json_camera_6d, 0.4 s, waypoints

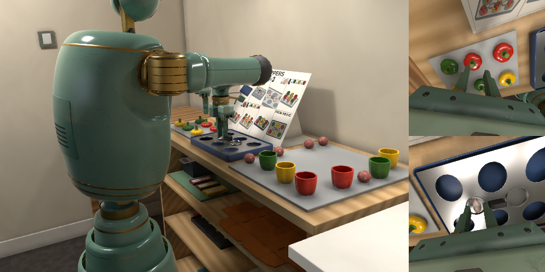R 70 -7 1469, 6 96 27, 48 21 -85, 28. L 8 -117 1707, 5 96 27, -7 28 -96, 31. Base. Camera 1244, -6 -96 -27
{"right": {"position": [0.070, -0.007, 1.469], "rotation": [0.876, -0.178, 0.449, 0.479, 0.209, -0.852], "gripper": 0.028}, "left": {"position": [0.008, -0.117, 1.707], "rotation": [0.997, -0.028, -0.079, -0.068, 0.277, -0.959], "gripper": 0.031}, "base": [0.000, 0.000, 0.000]}

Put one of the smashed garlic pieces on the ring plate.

{"right": {"position": [0.071, -0.031, 1.459], "rotation": [0.876, -0.178, 0.449, 0.479, 0.209, -0.852], "gripper": 0.028}, "left": {"position": [0.008, -0.117, 1.707], "rotation": [0.997, -0.028, -0.079, -0.068, 0.277, -0.959], "gripper": 0.031}, "base": [0.000, 0.000, 0.000]}
